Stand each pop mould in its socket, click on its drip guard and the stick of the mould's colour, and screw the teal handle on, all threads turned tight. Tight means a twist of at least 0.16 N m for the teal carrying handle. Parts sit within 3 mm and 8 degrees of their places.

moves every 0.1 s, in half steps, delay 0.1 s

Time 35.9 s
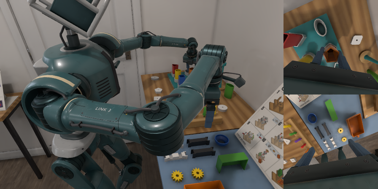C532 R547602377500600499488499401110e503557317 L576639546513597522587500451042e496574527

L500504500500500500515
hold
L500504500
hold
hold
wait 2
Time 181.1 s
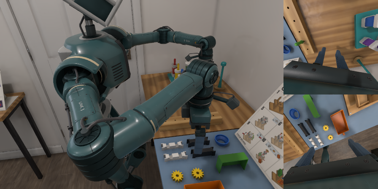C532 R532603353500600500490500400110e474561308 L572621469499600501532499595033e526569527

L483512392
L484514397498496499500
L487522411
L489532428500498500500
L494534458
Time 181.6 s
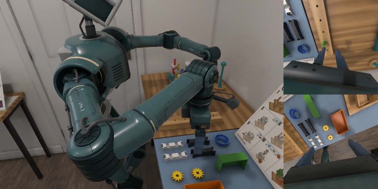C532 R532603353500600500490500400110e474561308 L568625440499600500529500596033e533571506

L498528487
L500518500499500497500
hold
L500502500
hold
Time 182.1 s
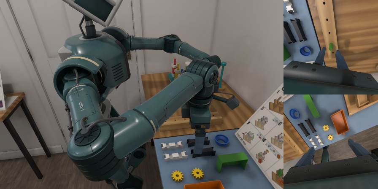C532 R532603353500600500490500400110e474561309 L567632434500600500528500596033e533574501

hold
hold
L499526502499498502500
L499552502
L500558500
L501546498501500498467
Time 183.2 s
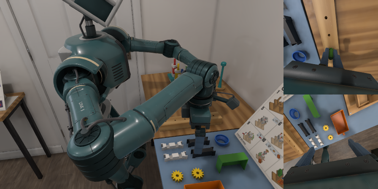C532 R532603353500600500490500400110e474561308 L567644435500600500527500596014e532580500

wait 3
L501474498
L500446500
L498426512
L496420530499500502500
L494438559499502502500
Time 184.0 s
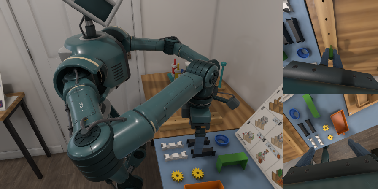C532 R532603353500600500490500400110e473561308 L567634436500600500527500596013e533575502

L491464586
L488474600499502502500
L486476599499504502500
L488476600499504502500
L488476600
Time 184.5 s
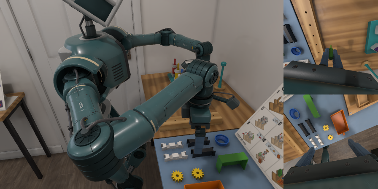C532 R532603353500600500490500400110e473561308 L564622458500600499529501596013e528570524

L488476600501502503500
L489476598501504503500
L489476598499504502500
L491476599499502502500
L496480602499502502500
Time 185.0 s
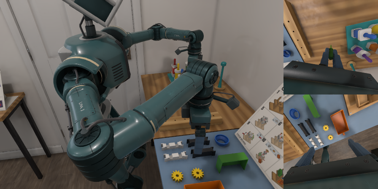C532 R532603353500600500490500400110e473561308 L560615486499600498532502595013e515568545

L503484601499504502500
L511488601e456488540
L516490599501502503500
L520492598
L525496598500504500500
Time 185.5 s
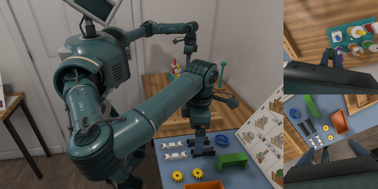C532 R532603353500600500490500400110e473561308 L561611514497600498534503594013e501565557

L527498599
L527496599500502500500
L526496600500502500500
L526496600500504500500
L525496598
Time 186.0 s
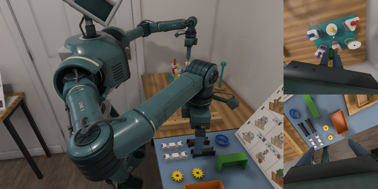C532 R532603353500600500490500400110e473561308 L567610542497600497537504593013e497565560

L526498594502502501500
L524510583502502501500
L518522564
L509528533501502498500
L505528510
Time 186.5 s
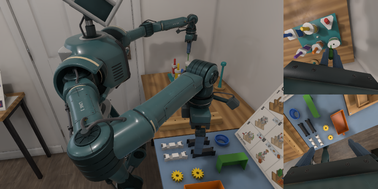C532 R532603353500600500490500400110e473561308 L572612566496600497539505592013e501565557

L502516501
L501506498
hold
hold
hold
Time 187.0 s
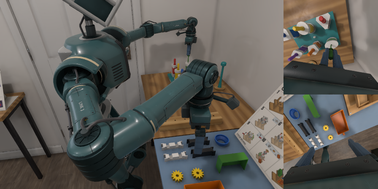C532 R532603353500600500490500400110e473561308 L573616567496600497539504592013e501566557

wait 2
L502500501502500501500
L504502499504500499500
L503508499
L500512500
L499516502
L500516500
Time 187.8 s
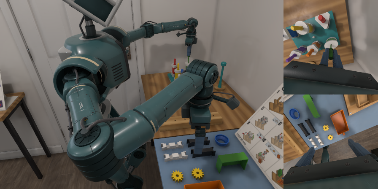C532 R532603353500600500490500400110e474561308 L573617567496600499539503592013e501567557

L500510500
hold
hold
L500518500
L500536500
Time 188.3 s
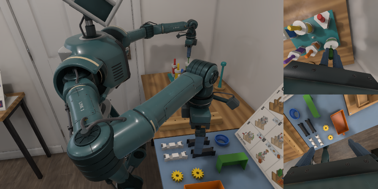C532 R532603353500600500490500400110e473561308 L573619567497600499539502592013e501568557

L500544500
L500544500
L500534500
L500526500
L498524499
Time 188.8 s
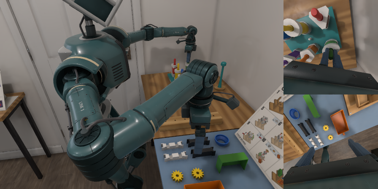C532 R532603353500600500490500400110e474561308 L573629568497600499539502592013e501571557

L498528499
Le500498500
L498524499
L498510499
L497496501
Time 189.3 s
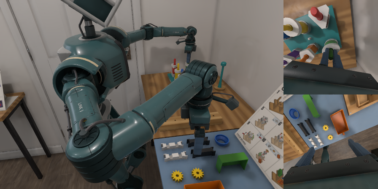C532 R531603353500600500490500400110e473561308 L573630567498600499539501592013e501570557

L498490499
L500484500
hold
hold
hold
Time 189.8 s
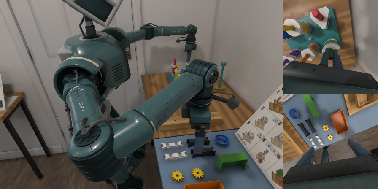C532 R532603353500600500490500400110e474561308 L573628567497600499539502592013e501569557

L498506499
L498512499
L500512500
L500506500500500500515
hold
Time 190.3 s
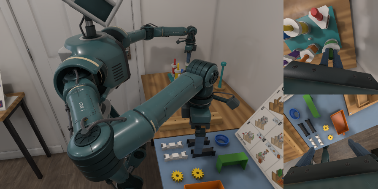C532 R532603353500600500490500400110e474561309 L573630568497600499539502592013e501570557

hold
L500502500
hold
hold
hold
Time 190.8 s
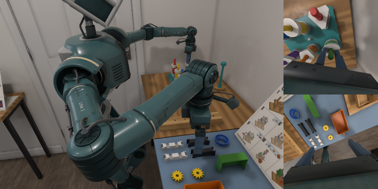C532 R532603353500600500490500400110e474561309 L573630567497600499539502592028e501570557

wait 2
L500474500
L499446497
L497426484
L495422466
L491436442501500498500
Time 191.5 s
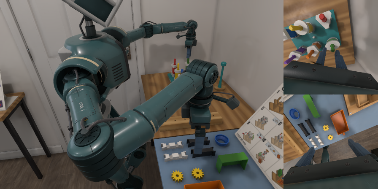C532 R532603353500600500490500400110e474561309 L573618565497600499539502592028e500567558

L486452421
L483462417501500498500
L485466423501500498500
L488474438
L492482457
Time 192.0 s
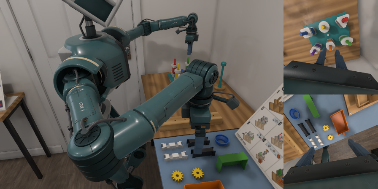C532 R532603353500600500490500400110e474561309 L570605544500600500540500592028e498564560

L497492478
L500498494
L500500500500500500500
hold
B500500499
B499501492
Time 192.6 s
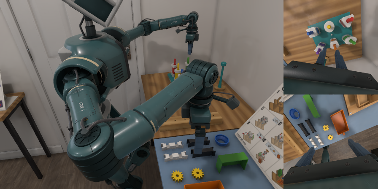C532 R532603353500600500490500400110e474561309 L569603540499600500539500592028e498563559

B498504479
B497508464
B497510451
B496512441
B496514434
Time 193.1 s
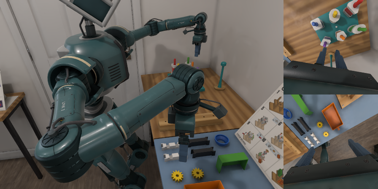C532 R519603346500600500478500403110e459561309 L580603527499600500551500586028e510563555

B495515431
B495514430
B496513433
B496512440
B497511450
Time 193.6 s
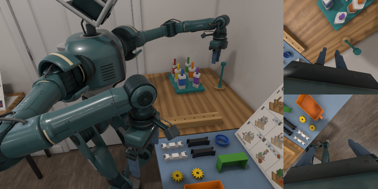C532 R491603336500600500453500412110e423561315 L597603494499600500572500570028e537563540

B498508462
B498505476
B499502491
hold
hold
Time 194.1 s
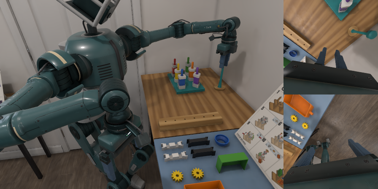C532 R480603334500600500444500417110e407561322 L601603481499600501578500562028e548563531

hold
hold
hold
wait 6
B499500497
B494501484
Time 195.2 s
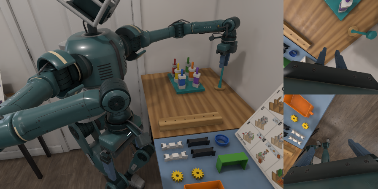C532 R480603334500600500444500417110e408561322 L601603481499600500578500562028e548563531

B488502466
B482503451
B479504443
B479504441
B481504446
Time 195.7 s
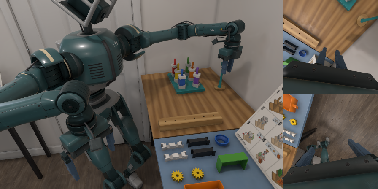C532 R454603335500600500431500427110e384561333 L597603460500600500587500549028e553563520

B484503457
B490502473
hold
hold
hold
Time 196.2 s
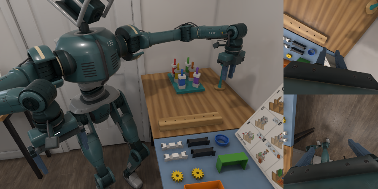C532 R437603338500600500424500435110e363561347 L593603447500600501592500539028e556563509

hold
hold
hold
L510500526500502500522
L518500555500504500500
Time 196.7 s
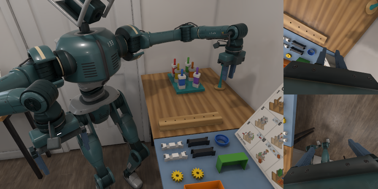C532 R437603338500600500424500435110e364561346 L594603447500600501592500538028e556563509

L527498580500504500500
L534498594500504500500
L536498598500506500500
L535500601500506500500
L536500602500506500500
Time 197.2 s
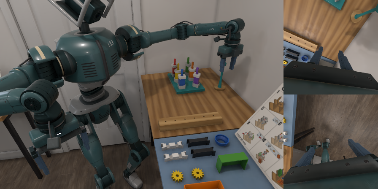C532 R437603338500600500424500435110e364561346 L602603472500600500594500534050e551564523

L537498600500506500500
L537498600500506500500
L537498600500506500500
L535498601500506500500
L535502596502506499500
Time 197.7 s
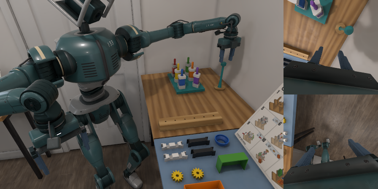C532 R437603338500600500424500435110e364561346 L611603500500600500596500528050e546564533

L531512587502504499500
L524524568500504500500
L515530537
L505528511
L500518500
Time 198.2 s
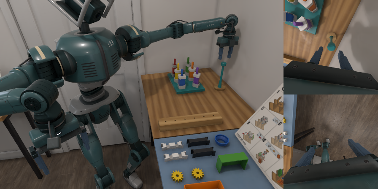C532 R437603338500600500424500435110e364561346 L617608518499600500597501525050e545564535

hold
hold
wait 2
L503524501
L503546503
L503548501
